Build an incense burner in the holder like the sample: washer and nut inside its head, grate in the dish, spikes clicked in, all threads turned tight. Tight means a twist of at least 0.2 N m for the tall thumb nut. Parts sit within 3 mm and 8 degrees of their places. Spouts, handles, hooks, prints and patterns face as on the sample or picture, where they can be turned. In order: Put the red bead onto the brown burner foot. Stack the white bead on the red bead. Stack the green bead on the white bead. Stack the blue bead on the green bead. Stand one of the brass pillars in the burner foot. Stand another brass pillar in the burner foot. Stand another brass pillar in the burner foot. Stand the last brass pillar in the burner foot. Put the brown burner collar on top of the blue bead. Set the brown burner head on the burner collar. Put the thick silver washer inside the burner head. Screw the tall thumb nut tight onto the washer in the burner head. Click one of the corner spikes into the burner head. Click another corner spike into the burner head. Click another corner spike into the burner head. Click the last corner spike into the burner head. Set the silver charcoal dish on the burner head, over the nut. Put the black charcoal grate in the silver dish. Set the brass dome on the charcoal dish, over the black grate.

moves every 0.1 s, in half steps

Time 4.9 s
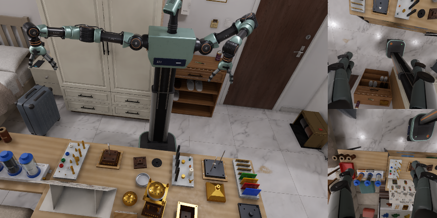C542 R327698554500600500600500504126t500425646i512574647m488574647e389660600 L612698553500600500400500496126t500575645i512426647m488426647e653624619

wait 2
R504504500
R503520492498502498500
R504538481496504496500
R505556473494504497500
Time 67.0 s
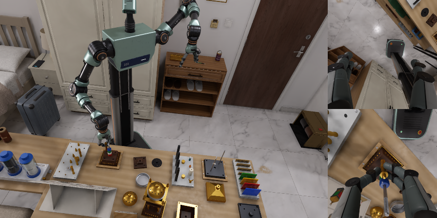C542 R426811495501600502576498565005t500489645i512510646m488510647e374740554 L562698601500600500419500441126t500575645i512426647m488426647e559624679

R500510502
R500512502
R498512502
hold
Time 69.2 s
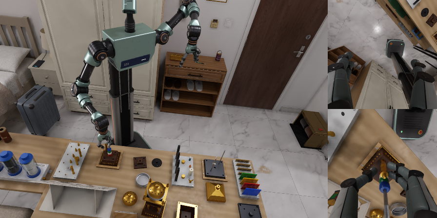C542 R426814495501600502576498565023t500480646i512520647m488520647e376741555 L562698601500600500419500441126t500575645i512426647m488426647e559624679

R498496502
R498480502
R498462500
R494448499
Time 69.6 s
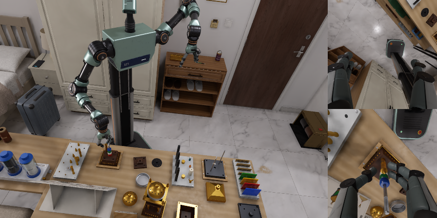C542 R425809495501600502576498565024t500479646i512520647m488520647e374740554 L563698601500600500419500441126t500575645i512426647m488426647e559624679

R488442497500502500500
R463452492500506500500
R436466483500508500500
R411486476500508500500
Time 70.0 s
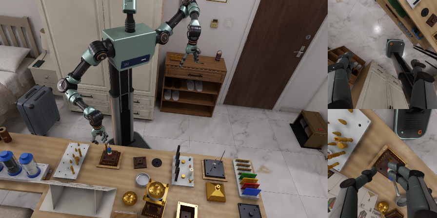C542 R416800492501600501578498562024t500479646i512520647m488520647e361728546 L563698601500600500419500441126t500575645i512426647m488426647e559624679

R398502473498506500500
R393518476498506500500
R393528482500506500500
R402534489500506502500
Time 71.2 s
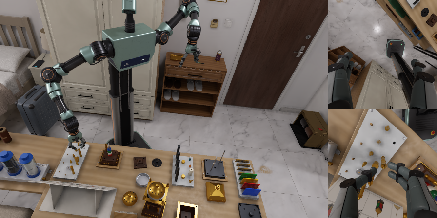C542 R381812487500600501583500556024t500479646i512520647m488520647e345703538 L562698601500600501419500441126t500575645i512426647m488426647e559624679

hold
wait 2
R500512502
R500524502498500500500
R500530502
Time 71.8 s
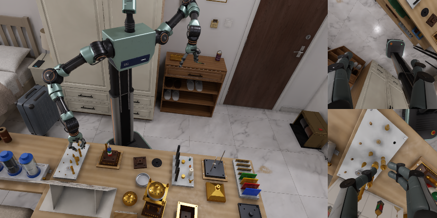C542 R381814487500600500583500556024t500479646i512520647m488520647e346707540 L562698601500600501419500441126t500575645i512426647m488426647e559624679

R498530502
R498530502
R500524502
R500514502
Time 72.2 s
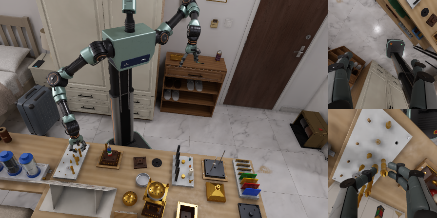C542 R381821487500600500583500556024t500479646i512520647m488520647e350716544 L562698601500600501419500441126t500575645i512426647m488426647e559624679

hold
hold
hold
Rt500506500i500495500m500494500
R500500502
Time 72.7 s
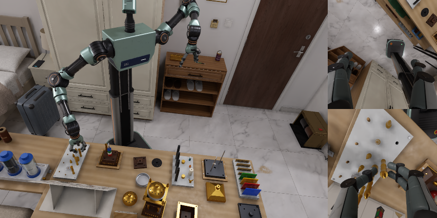C542 R381821487500600500583500556019t500482646i512518647m488518647e350716544 L562698601500600501419500441126t500575645i512426647m488426647e559624679

Rt500506500i500495500m500494500
Rt500506500i500495500m500494500
Rt500506500i500495500m500494500
Rt500506500i500495500m500494500
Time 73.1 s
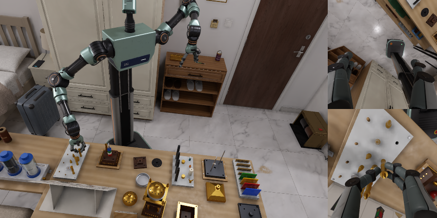C542 R381822487500600500583500556008t500488646i512513647m488512648e351717544 L562698601500600501419500441126t500575645i512426647m488426647e559624679

Rt500502499i500499499m500498499
Rt500505497i500496498m500495497
Rt500509495i500493497m500492496
Rt500512495i500491497m500491496
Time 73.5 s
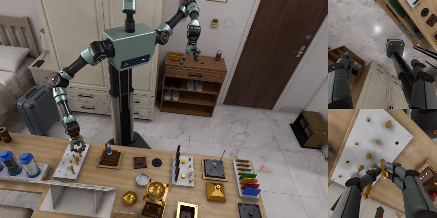C542 R381822487500600500583500556005t500489645i512512646m488511647e351717545 L562698601500600501419500441126t500575645i512426647m488426647e559624679

R500488500
R500478502
R500470502
R500470502
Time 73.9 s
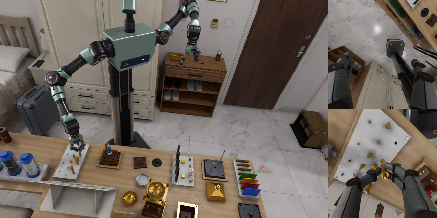C542 R381817487500600500583500556004t500490645i512511646m488511647e348712543 L562698601500600501419500441126t500575645i512426647m488426647e559624679

R498472500
R498476502
R500486502
R500494502
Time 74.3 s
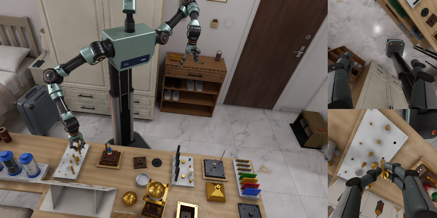C542 R381814487500600500583500556004t500490645i512511646m488511647e346706540 L562698601500600501419500441126t500575645i512426647m488426647e559624679

hold
hold
R512492497500502500500
R529486491
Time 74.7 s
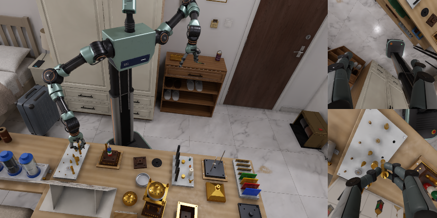C542 R382813487500600500583500555004t500490645i512511646m488511647e346706539 L562698601500600501419500441126t500575645i512426647m488426647e559624679

R552480482500504500500
R570478476500504500500
R585476470500504500500
R593476467500504500500
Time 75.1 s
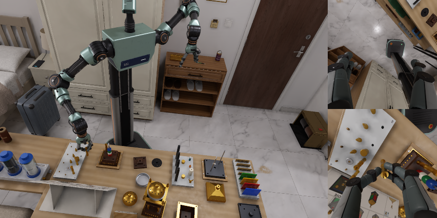C542 R398809481500600500585500553004t500490645i512511646m488511647e353717540 L562698601500600501419500441126t500575645i512426647m488426647e559624679

R593476467500504500500
R593478467500504500500
R595480469500504500500
R596482473498506500500
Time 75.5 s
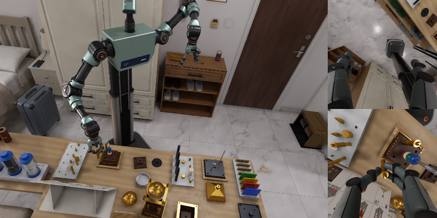C542 R418804473500600500586500550004t500490645i512511646m488511647e371733538 L562698601500600501419500441126t500575645i512426647m488426647e559624679

R593490485498506500500
R588498498500506500500
R576510517500506500500
R558520532500506500500
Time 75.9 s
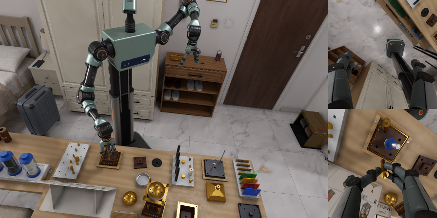C542 R436806474500600500589500546004t500490645i512511646m488511647e390742539 L563698601500600501419500441126t500575645i512426647m488426647e559624679

R536524534500506500500
R515520524
R504514514500502500500
hold
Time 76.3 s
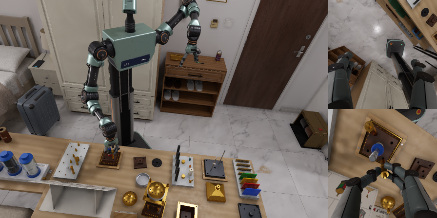C542 R440809478499600500590501544004t500490645i512511646m488511647e395746543 L562698601500600500419500441126t500575645i512426647m488426647e559624679

hold
hold
hold
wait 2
R496498502
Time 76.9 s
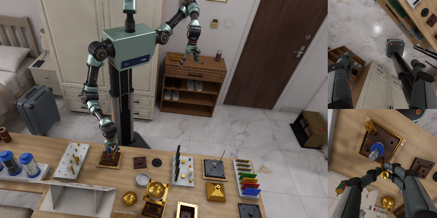C542 R440809478499600500590500544004t500490645i512511646m488511647e395746543 L563698601500600501419500441126t500575645i512426647m488426647e559624679

hold
hold
hold
R496498504500502496500
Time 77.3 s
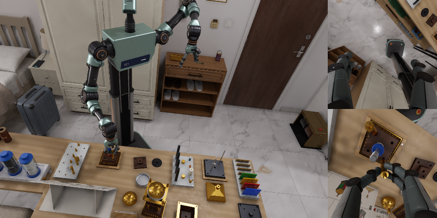C542 R440809478500600500590500544004t500490645i512511646m488511647e395745543 L562698601500600500419500441126t500575645i512426647m488426647e559624679

R495500507501502494500
R495506507502500496500
R496510504502498496500
R498512502
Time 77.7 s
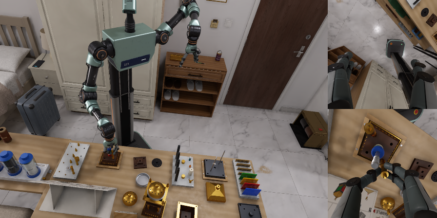C542 R439811479503600501590497544004t500490645i512511646m488511647e393745544 L562698601500600500419500441126t500575645i512426647m488426647e559624679

R498512500
R500512500
R500512502
R498508502
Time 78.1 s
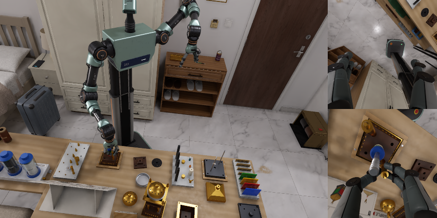C542 R439814479503600502590496544004t500490645i512511646m488511647e394745544 L563698601500600501419500441126t500575645i512426647m488426647e559624679

hold
hold
hold
R498498500t500507497i500494498m500494498
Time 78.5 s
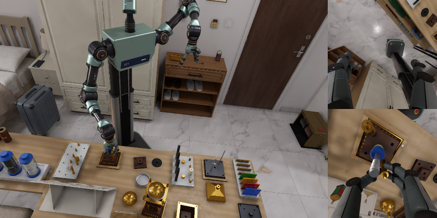C542 R439814479503600501590496544004t500490645i512511646m488511647e394745544 L562698601500600500419500441126t500575645i512426647m488426647e559624679

Rt500502499i500498499m500498499
Rt500499500i500501500m500501500
Rt500498500i500502500m500502500
Rt500497500i500503500m500503500
R498498502t500496500i500504500m500504500
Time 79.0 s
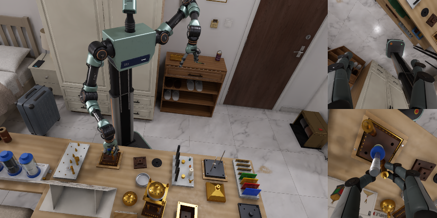C542 R439814479503600501590496544009t500487646i512514647m488513647e394745544 L563698601500600501419500441126t500575645i512426647m488426647e559624679

Rt500492500i500509500m500508500
Ri500507500
Ri500503500m500504500
R500496500
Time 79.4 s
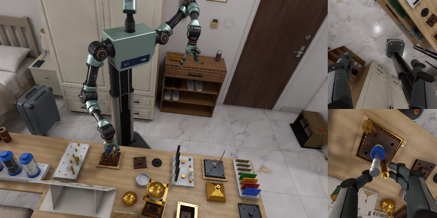C542 R439814479503600501590496544024t500480646i512521647m488520647e394745544 L562698601500600500419500441126t500575645i512426647m488426647e559624679

R498480500
R498462500500502500500
R494450501500504500500
R487446495500508500500
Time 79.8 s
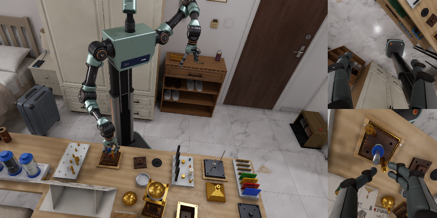C542 R439808479503600501590497543024t500479646i512520647m488520647e391744543 L563698601500600501419500441126t500575645i512426647m488426647e559624679

R470454481500518500500
R446466468500528502500
R423482456500532502500
R408496450500534500500
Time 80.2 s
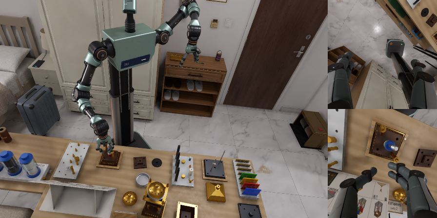C542 R429800473502600501597498526024t500479646i512520647m488520647e381738537 L563698601500600500419500441126t500575645i512426647m488426647e559624679

R400504449500536500500
R396508453500538500500
R405514464500538500500
R410516472500540502500
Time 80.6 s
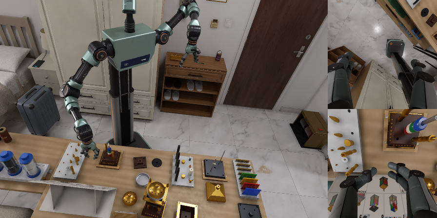C542 R407803463503600501600498498024t500479646i512520647m488520647e369727531 L562698601500600500419500441126t500575645i512426647m488426647e559624679

R417516479500538502500
R422518483498538502500
R421520481498538502500
R425522478500538502500
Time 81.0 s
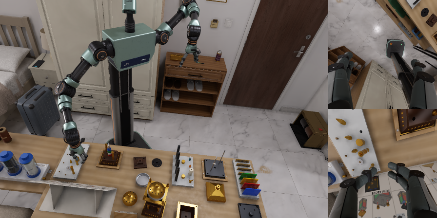C542 R390807458501600500595499470024t500479646i512520647m488520647e364722529 L562698601500600500419500441126t500575645i512426647m488426647e559624679

R433522477500538502500
R450520482498534500500
R471514489498524500500
R483508496500518502500
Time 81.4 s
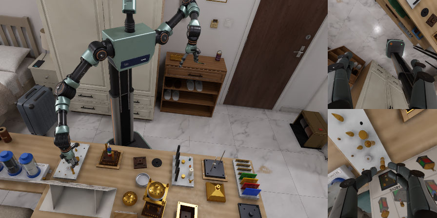C542 R379811454501600500585499448024t500479646i512520647m488520647e366722526 L562698601500600501419500441126t500575645i512426647m488426647e559624679

hold
hold
R500498502498500500500
hold
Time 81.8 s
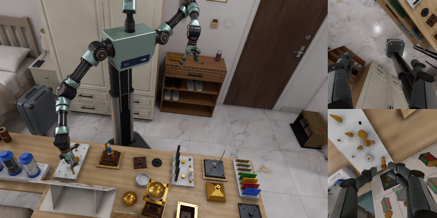C542 R378812454500600500583500444024t500479646i512520647m488520647e367722526 L562698601500600501419500441126t500575645i512426647m488426647e559624679

hold
R500510502
R500524502502498500500
R500530502
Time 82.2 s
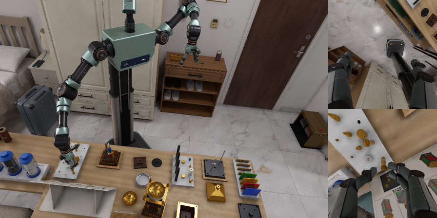C542 R378815454500600500583500445024t500479646i512520647m488520647e369724526 L562698601500600500419500441126t500575645i512426647m488426647e559624679

R500528500
R500526500
R500524502
hold
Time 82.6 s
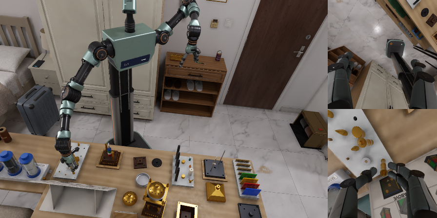C542 R378821453500600501584500445024t500479646i512520647m488520647e374727524 L562698601500600501419500441126t500575645i512426647m488426647e559624679

R498502504
R498498502
hold
Rt500504500i500496500m500495500
Rt500505500i500495500m500494500
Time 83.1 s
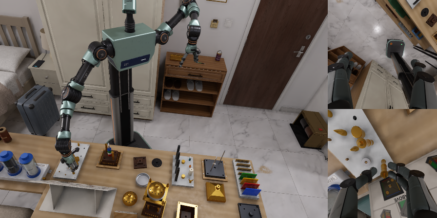C542 R378821453500600501584500445023t500480646i512519647m488519647e374727524 L562698601500600500419500441126t500575645i512426647m488426647e559624679

R500500502t500505500i500495500m500494500
Rt500505500i500495500m500494500
Rt500505500i500495500m500494500
Rt500505500i500495500m500494500
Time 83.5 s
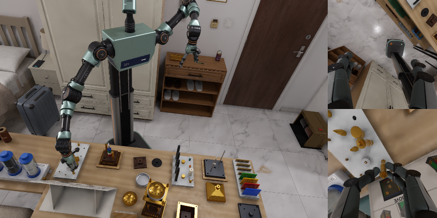C542 R378822453500600501584500445010t500486646i512513647m488513647e375727524 L562698601500600501419500441126t500575645i512426647m488426647e559624679

Rt500501500i500495500m500499499
Rt500501500i500499500m500497499
Rt500506498i500497499m500494498
Rt500510496i500495497m500491497
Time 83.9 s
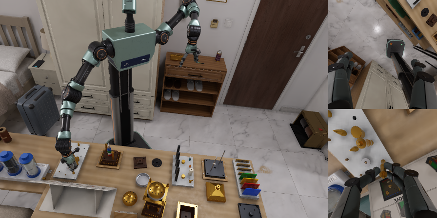C542 R378822453500600500584500445008t500487646i512511647m488511647e375727524 L562698601500600501419500441126t500575645i512426647m488426647e559624679

Rm500492497
R500488500t500509496i500494497m500492497
R500476500
R498470502i500495498
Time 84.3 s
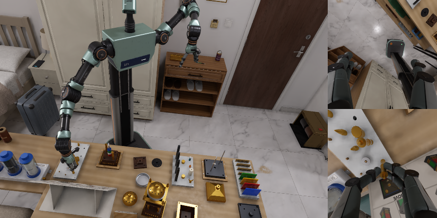C542 R378819453500600500583500445005t500488646i512510646m488511647e373726524 L562698601500600501419500441126t500575645i512426647m488426647e559624679

R498470504
R500472502t500509496i500494498m500491497
R502476504t500510496i500493498
Rt500511495i500492497m500489496
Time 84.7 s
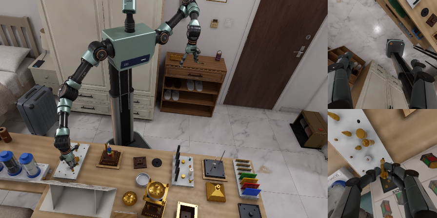C542 R378814453500600500584500445005t500488645i512510646m488511647e369724526 L562698601500600501419500441126t500575645i512426647m488426647e559624679

R498494502
Ri500493497
Rt500511495
R502496504
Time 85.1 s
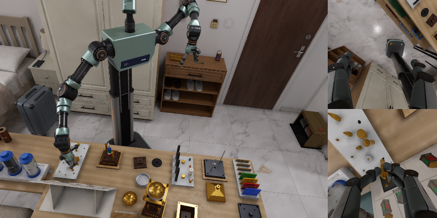C542 R378814453500600501583500445004t500489645i512510646m488510647e368724526 L562698601500600501419500441126t500575645i512426647m488426647e559624679

R513492511
R531490521
R552488534
R574488546
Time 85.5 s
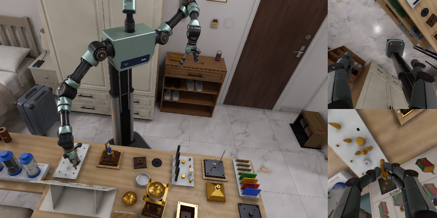C542 R385812457500600500584500445004t500489645i512510646m488510647e366724529 L562698601500600501419500441126t500575645i512426647m488426647e559624679

R587490555500502500500
R593492556
R595492560
R591490556500502500500
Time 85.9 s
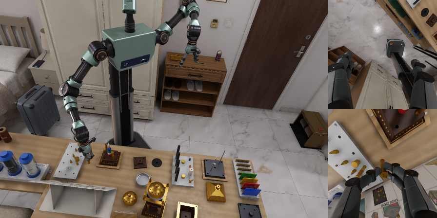C542 R404811469500600500583500444004t500489645i512510646m488510647e368730536 L562698601500600501419500441126t500575645i512426647m488426647e559624679

R589490554
R582490551
R559494538
R541498526
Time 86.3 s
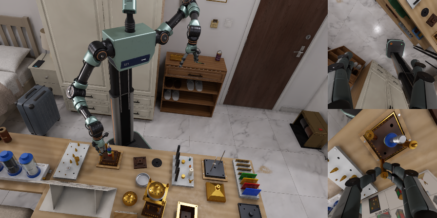C542 R421809479499600500583500444004t500489645i512510646m488510647e376738542 L563698601500600501419500441126t500575645i512426647m488426647e559624679

R519500512
hold
R498498500
hold
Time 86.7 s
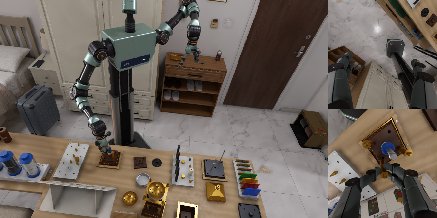C542 R424809480500600500583500444004t500489645i512510646m488510647e378739544 L562698601500600501419500441126t500575645i512426647m488426647e559624679

R498498502
R501500506496500496500
R503502510493500495500
R501504510494500497500
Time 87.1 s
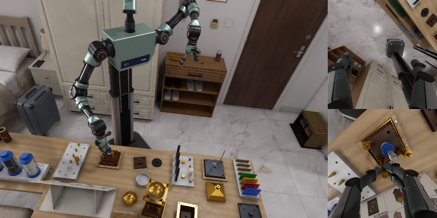C542 R424810481502600498583497444004t500489645i512510646m488510647e376739545 L562698601500600501419500441126t500575645i512426647m488426647e559624679

R501506506496500496500
R500510504
R498514502
R498516500
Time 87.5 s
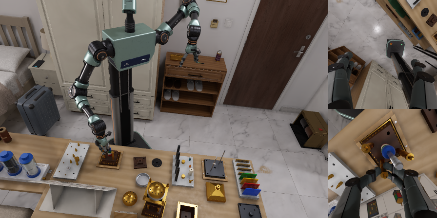C542 R425812481503600496582495444004t500489645i512510646m488510647e376739547 L562698601500600500419500441126t500575645i512426647m488426647e559624679

R498514500
R498508502
hold
hold
